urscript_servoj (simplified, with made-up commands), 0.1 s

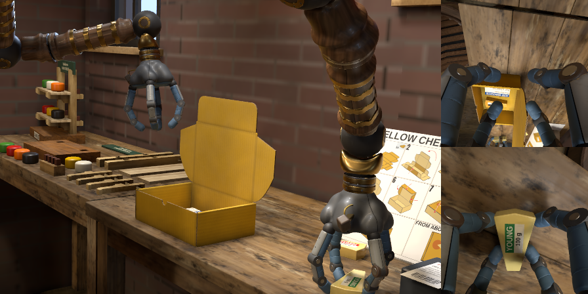R joints 59 75 -127 88 73 -53 -42, 605 -415 20, 0 0 -100, 14 99 0, 64, tips 0 -51 178, 50 2 178, 2 33 177, -36 -2 177. L joints -93 -51 85 121 63 -97 -87, 521 349 227, 4 -20 -98, 49 86 -16, 65, tips 0 42 179, 43 0 178, 0 -43 178, -43 0 179. Torso joints 543. Base. Camera -165 -1270 452, 48 86 -16, 88 -48 4
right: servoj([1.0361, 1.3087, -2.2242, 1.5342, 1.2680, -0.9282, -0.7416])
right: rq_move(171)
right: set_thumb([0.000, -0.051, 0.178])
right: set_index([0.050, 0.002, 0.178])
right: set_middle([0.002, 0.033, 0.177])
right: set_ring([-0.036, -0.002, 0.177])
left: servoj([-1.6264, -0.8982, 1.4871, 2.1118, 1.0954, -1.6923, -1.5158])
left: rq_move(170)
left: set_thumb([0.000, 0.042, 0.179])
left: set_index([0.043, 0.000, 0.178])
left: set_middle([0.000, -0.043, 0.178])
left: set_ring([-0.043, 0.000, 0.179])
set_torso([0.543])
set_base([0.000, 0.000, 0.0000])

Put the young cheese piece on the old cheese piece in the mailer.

right: servoj([1.0496, 1.3353, -2.2095, 1.5758, 1.2743, -0.9497, -0.7304])
right: rq_move(190)
right: set_thumb([0.000, -0.046, 0.177])
right: set_index([0.044, -0.003, 0.177])
right: set_middle([-0.004, 0.025, 0.174])
right: set_ring([-0.028, 0.004, 0.175])
left: rq_move(169)
left: set_thumb([0.000, 0.043, 0.178])
left: set_index([0.043, 0.000, 0.179])
